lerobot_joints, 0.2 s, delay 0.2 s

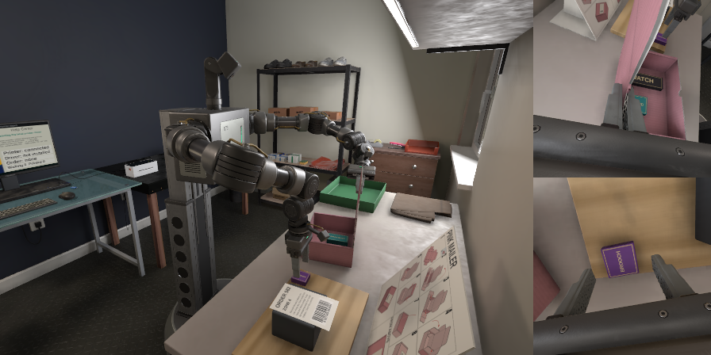R joints 91 39 -112 107 -67 -10 -16, 499 -278 836, 8 0 -100, -12 -99 -1, 75. L joints 92 30 -110 70 -25 44 -115, 653 108 979, 0 -82 -58, -100 0 1, 3. Torso joints 730. Base. Camera 641 -1008 1374, -32 90 -31, 94 34 0
{"right_j1.pos": 90.8, "right_j2.pos": 38.8, "right_j3.pos": -112.5, "right_j4.pos": 107.2, "right_j5.pos": -66.6, "right_j6.pos": -10.0, "right_j7.pos": -16.1, "right_grip.pos": 68, "left_j1.pos": 91.9, "left_j2.pos": 30.1, "left_j3.pos": -110.1, "left_j4.pos": 70.3, "left_j5.pos": -24.7, "left_j6.pos": 43.7, "left_j7.pos": -115.5, "left_grip.pos": 2, "t1.pos": 729.6, "forward.pos": 0.0, "left.pos": 0.0, "turn_left.pos": 0.0}

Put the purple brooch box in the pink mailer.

{"right_j1.pos": 86.7, "right_j2.pos": 37.5, "right_j3.pos": -113.1, "right_j4.pos": 104.4, "right_j5.pos": -63.8, "right_j6.pos": -12.9, "right_j7.pos": -17.9, "right_grip.pos": 68, "left_j1.pos": 91.9, "left_j2.pos": 30.2, "left_j3.pos": -110.0, "left_j4.pos": 70.4, "left_j5.pos": -24.6, "left_j6.pos": 43.8, "left_j7.pos": -115.5, "left_grip.pos": 0, "t1.pos": 729.6, "forward.pos": 0.1, "left.pos": 0.0, "turn_left.pos": 0.0}
